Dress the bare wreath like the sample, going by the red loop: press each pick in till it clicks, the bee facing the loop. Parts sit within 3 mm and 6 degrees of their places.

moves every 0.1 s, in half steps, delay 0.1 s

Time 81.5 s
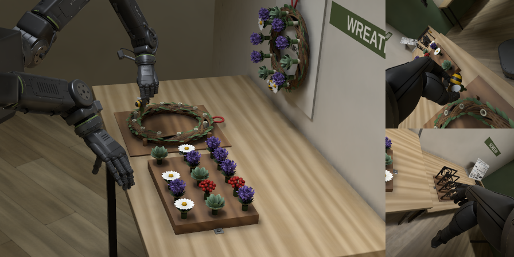C526 R463687569499600500587500450081t513490603i518589604m503590605r489590602l476588586e397615525 L469707720500600500487500599012t513478604i513445605m505462554r491465548l482465544e435603718

L473518570500548500500
L471522574500548500500e514550522
L470530577502548499500
L470540577502544499500
L475546564502536499500
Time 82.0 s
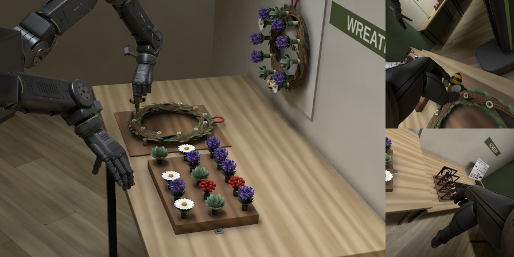C526 R463687569499600500587500450081t513490603i518589604m503590605r489590602l476588586e397615525 L464711735500600499521501598012t513478604i513445605m505462554r491465548l482465544e438613723

L482546543501522502500
L490536523
L494522509
L496508501502502499500
L496502498t499493498
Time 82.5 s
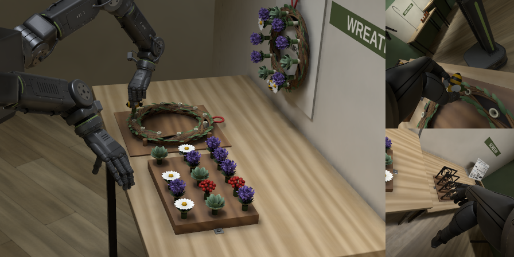C526 R463687569499600500587500450081t513490603i518589604m503590605r489590602l476588586e397616525 L461720744499600499537501593012t513478604i513445605m505462554r491465548l482465544e438623727

hold
hold
L496500501497496492500
L495502504493494488500
L495504504t501492499
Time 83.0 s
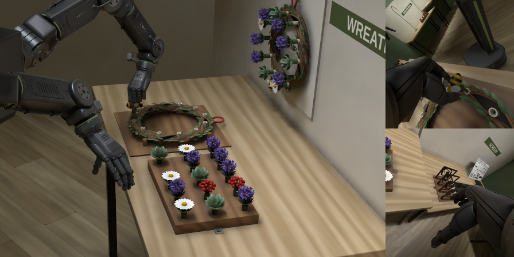C526 R463687568499600500587501450081t513490603i518589604m503590605r489590602l476588586e397616525 L461720744500600500537500593013t512479604i513445605m505462554r491465548l482465544e438623727

L496508501497498492500
L497514500
L497520500
L497524500
L497524500
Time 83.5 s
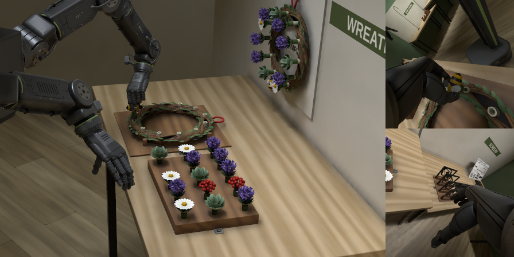C526 R463687568499600500587501450081t513490603i518589604m503590605r489590602l476588586e397616525 L461723744506600497535501594012t512478604i513445605m505462554r491465548l482465544e436625729

L497518500
L497514500
Lt501495499i501505499
Lt501496499i501504499m500501501r500500501l500501501
Lm500501502
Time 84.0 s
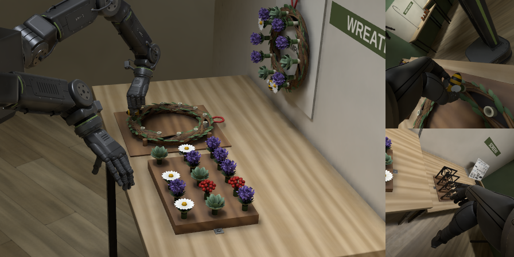C526 R463687569499600500587500450081t513490603i518589604m503590605r489590602l476588586e397616525 L461727744506600497535501594012t512478604i513445605m505462554r491465548l482465544e436628731

Lr500500502
Lm500500502l501500501
hold
Lt500498500i500502500
Lt500501500i500501500m500500499r500500499l499500499
Li500499500
Lt500502500i500499500
Lt500502500i500498500
